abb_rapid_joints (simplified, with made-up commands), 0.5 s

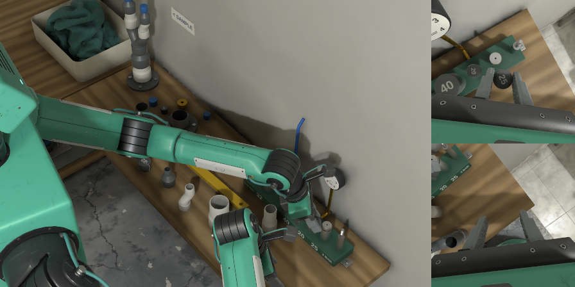R joints 43 41 -62 123 -148 99 82, 526 -190 922, 41 -12 -90, -30 -95 -1, 55. L joints 51 2 -58 70 -147 74 24, 707 -85 872, 39 -22 -89, -49 -87 1, 31. Torso joints 706. Base. Camera 49 -854 2190, 31 61 -73, 89 -46 -1
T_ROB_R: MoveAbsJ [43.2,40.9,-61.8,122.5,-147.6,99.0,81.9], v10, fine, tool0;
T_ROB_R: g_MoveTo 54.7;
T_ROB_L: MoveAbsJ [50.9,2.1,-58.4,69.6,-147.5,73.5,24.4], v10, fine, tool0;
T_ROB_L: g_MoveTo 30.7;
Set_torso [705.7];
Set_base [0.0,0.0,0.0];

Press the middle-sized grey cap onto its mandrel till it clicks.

T_ROB_R: MoveAbsJ [43.2,40.9,-61.8,122.6,-147.7,99.1,82.0], v10, fine, tool0;
T_ROB_R: g_MoveTo 55.2;
T_ROB_L: MoveAbsJ [53.8,-1.0,-57.9,59.2,-145.6,68.4,20.0], v100, fine, tool0;
T_ROB_L: g_MoveTo 1.2;
Set_base [0.0,-0.1,0.0];
